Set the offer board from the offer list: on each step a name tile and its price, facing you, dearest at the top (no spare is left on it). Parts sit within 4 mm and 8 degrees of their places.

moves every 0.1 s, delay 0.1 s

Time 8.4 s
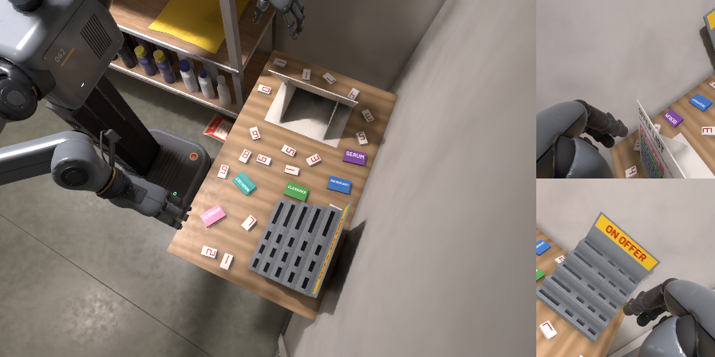C571 R439688301499600501593501463096t517487622i529606624m506607625r482607621e326637293 L507677423500600500407500537096t517513622i529394623m506393625r482393621e421614496

hold
Rm500498500
Rm500481499r501490501
Rm500456486r504458495
Ri500499500m500444464r505437468
Rm500457457r504447448
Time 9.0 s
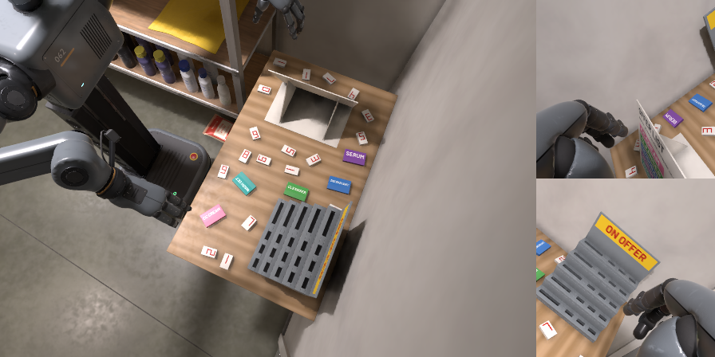C571 R439688301499600501593501463086t517487622i529606624m506575618r484580621e326637293 L507677423500600500407500537096t517513622i529394623m506393625r482393621e421614496

Rm500480468r501475453
hold
Rm500498494r500500492
Ri500499501m500500495
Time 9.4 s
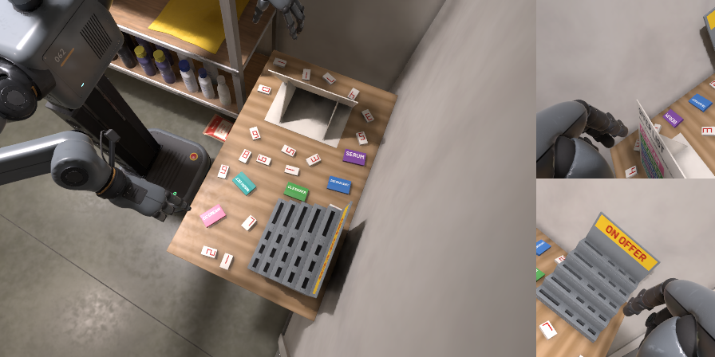C571 R439688301500600501593501463071t517487622i529605624m506544579r487540569e326637293 L507677423500600500407500537096t517513622i529394623m506393625r482393621e421614496

R504504500500501500500t500506502i499489502
R510510499500502500500t500511502i498483502
R515521498500502500500t500512501i499486500
R519533497500503500500t500512500i499491499
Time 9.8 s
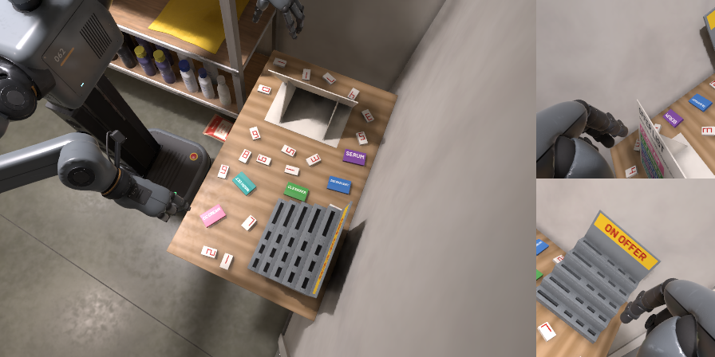C571 R442691300500600501592501461056t517495624i528592626m506544575r487540567e329643290 L507677423500600500407500537096t517513622i529394623m506393625r482393621e421614495

R523543498499504500500t500510500i499491500
R527550500499505501500t500512500i499488500
R529554503497506501500t500513500
R530557506494508502500t500511500i500495500
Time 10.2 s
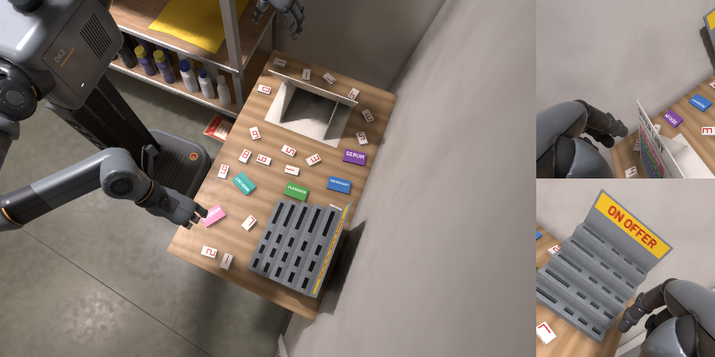C571 R452710300498600500590502455037t517508624i526579625m506544575r487540567e341665284 L507677422501600500407500537096t517513622i529394623m506393625r482393621e421614495

R530556509491511503500t500501500i500496500r500500499
R529552512488514504500t501510499i499485497m500500498r500500498
R529551514486515504500t500500499i500499500m500500501r500501500e555536522
R532551514487515503500t500499500i500502500m500500501e554532528
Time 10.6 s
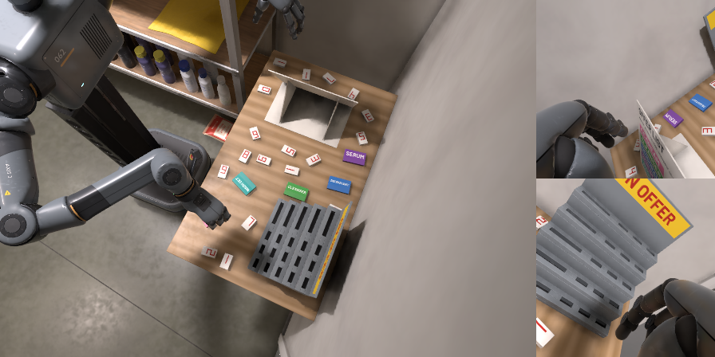C571 R464733303491599488580500441022t517518623i525568624m506544574r487540566e361686287 L507677423501600501407500537096t517513622i529394623m506393625r482393621e421614495

R533550512490513502500t499498500i500508501m500500501r500500501e550528532
R531549510492511502500e544523534
R528545507494509502500t500502500
R524540505495507502500
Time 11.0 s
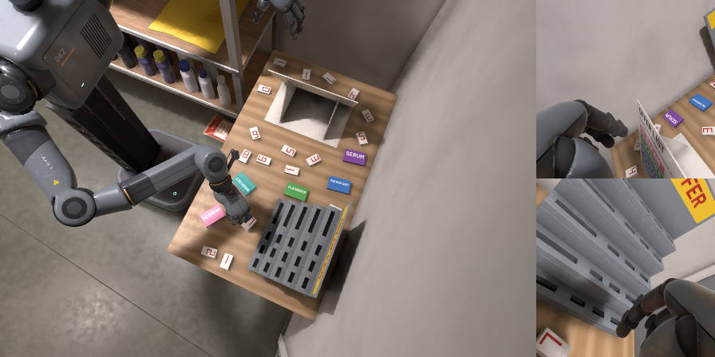C571 R478755308483596476569494427026t517517623i526575625m506544575r487540567e383698300 L507677423500600500407500537096t517513622i529394623m506393625r482393621e421613495

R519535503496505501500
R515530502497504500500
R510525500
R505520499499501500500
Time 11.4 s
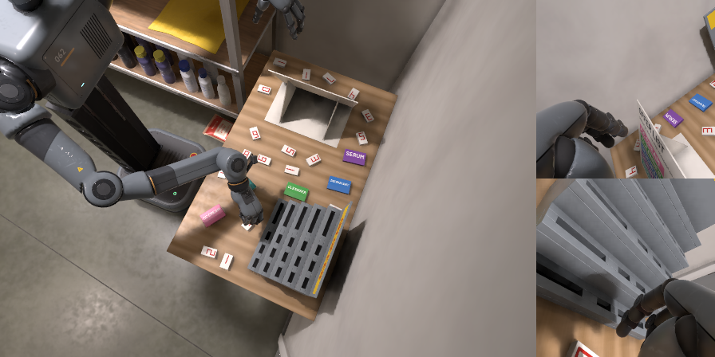C571 R485769310479594473563492423025t517518623i526575625m506544575r487540567e394704314 L507677423500600500407500537096t517513622i529394623m506393625r482393621e421613495

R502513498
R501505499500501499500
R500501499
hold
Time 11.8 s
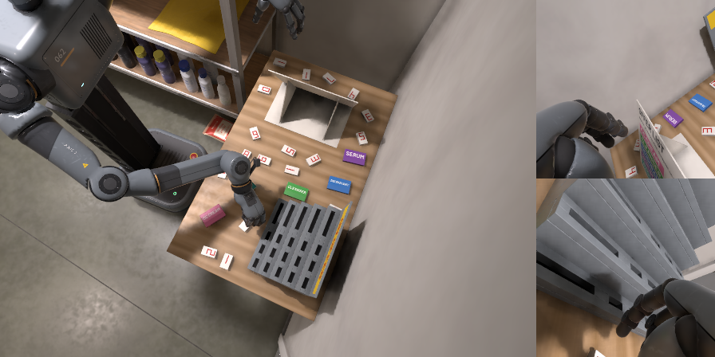C571 R486773309479594473562491422025t517518623i526575625m506544575r487540567e396705318 L507677423500600500407500537096t517513622i529394623m506393625r482393621e421613495

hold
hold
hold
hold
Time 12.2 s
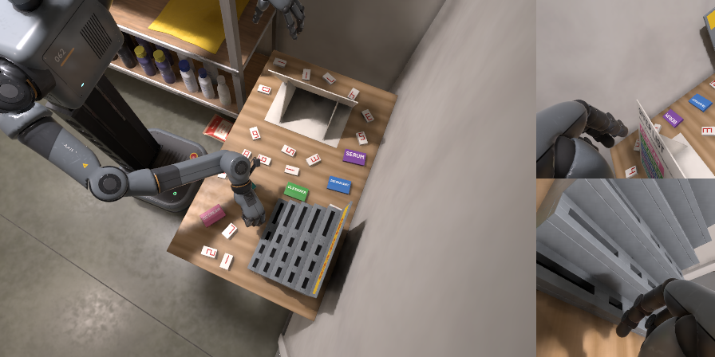C571 R486773309479594473562491422025t517518623i526575625m506544575r487540567e396705318 L507677423500600500407500537096t517513622i529394623m506393625r482393621e421613495

hold
R495494499500498502500
R490489497499497504500
R485493492494498505500e495495489
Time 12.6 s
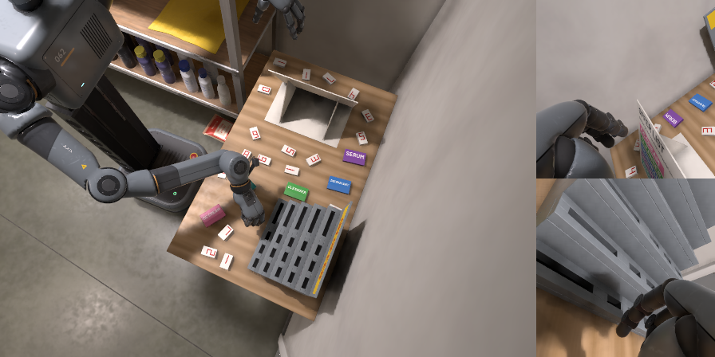C571 R485772309478593472564492423025t517518623i526575625m506544575r487540567e395705317 L507677423500600500407500537096t517513622i529394623m506393625r482393621e421613495

R482501489490499507500
R479505489489500508500
R477505492489501509500
R478504495490502508500
